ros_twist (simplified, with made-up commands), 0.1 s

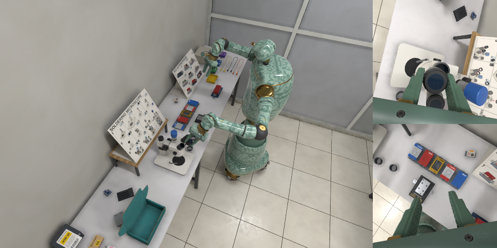R 474 -4 411, 32 18 -93, 50 -87 0, 46. L 518 584 310, 53 21 -82, 84 -22 49, 35. Base. Camera 427 1438 1443, 9 -66 -75, -99 -14 1

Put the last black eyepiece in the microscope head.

right_twist: {linear: {x: 0.000, y: 0.000, z: 0.000}, angular: {x: 0.00, y: 0.00, z: 0.00}}
right_gripper: {position: 0.046}
left_twist: {linear: {x: 0.089, y: 0.021, z: -0.022}, angular: {x: -0.05, y: -0.05, z: 0.00}}
left_gripper: {position: 0.025}
cmd_vel: {linear: {x: 0.000, y: 0.000}, angular: {z: 0.00}}
